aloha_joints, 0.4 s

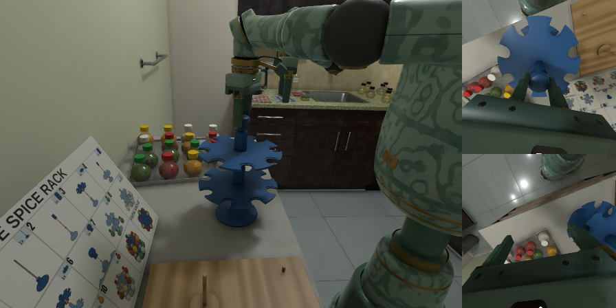R joints 40 61 -29 124 140 -150 110, 352 -329 322, 0 0 -100, 0 100 0, 110. L joints 87 -13 -88 50 119 -108 74, 482 -104 298, 1 0 -100, 40 92 0, 37. Torso joints 502. Base. Camera 476 561 510, 4 -90 -42, -100 -7 4
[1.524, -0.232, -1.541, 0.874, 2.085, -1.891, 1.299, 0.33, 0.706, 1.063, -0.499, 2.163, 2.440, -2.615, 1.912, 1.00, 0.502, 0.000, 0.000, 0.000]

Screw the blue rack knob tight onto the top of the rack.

[1.480, -0.235, -1.475, 0.867, 2.029, -1.938, 0.834, 0.00, 0.711, 1.061, -0.504, 2.160, 2.442, -2.617, 1.914, 1.00, 0.501, 0.000, 0.000, 0.000]
